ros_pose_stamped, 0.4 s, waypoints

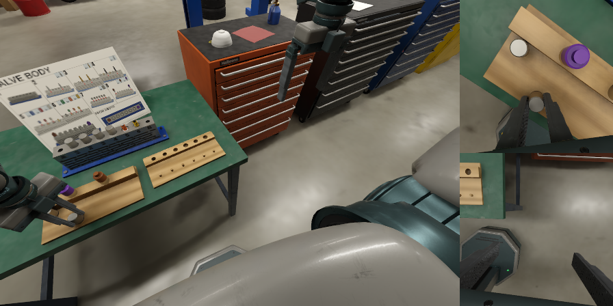R 454 -396 288, 0 0 -100, 0 -100 0, 128. L 451 355 37, 0 0 -100, 76 -64 0, 26. Base. Camera 122 -28 583, 55 -23 -80, -39 -92 0
right_pose: {position: {x: 0.4537, y: -0.3959, z: 0.2875}, orientation: {x: -1.000, y: 0.000, z: 0.001, w: 0.001}}
right_gripper: {position: 0.1280}
left_pose: {position: {x: 0.4514, y: 0.3549, z: 0.0373}, orientation: {x: -0.907, y: -0.422, z: 0.002, w: 0.001}}
left_gripper: {position: 0.0260}
base: {forward: 0.0000, left: 0.0000, turn_left: 0.000}

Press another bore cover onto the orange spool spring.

right_pose: {position: {x: 0.4535, y: -0.3959, z: 0.2876}, orientation: {x: -1.000, y: 0.000, z: 0.001, w: 0.001}}
left_pose: {position: {x: 0.4655, y: 0.3461, z: 0.0845}, orientation: {x: -0.907, y: -0.422, z: 0.002, w: 0.001}}
left_gripper: {position: 0.0000}
base: {forward: 0.0000, left: -0.0001, turn_left: 0.000}
